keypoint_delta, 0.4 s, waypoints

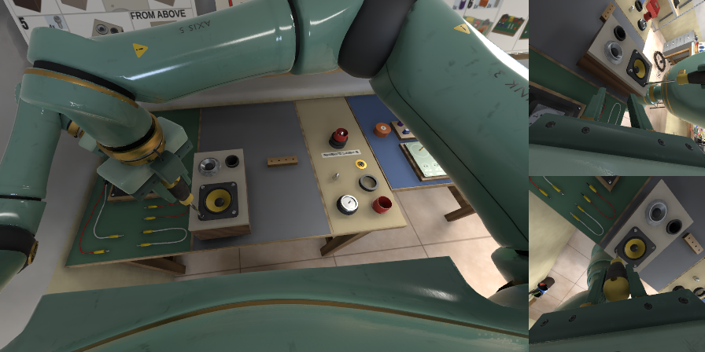R -162 323 166, 0 100 1, 50 -1 87, 31. L -299 411 295, 72 67 -19, 27 -52 -81, 40. Base. Head -5 59. Camera 597, 0 86 51, 100 0 0

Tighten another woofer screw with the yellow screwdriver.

R503501502506501539495501459 L501500500499500500499500500 B500500500
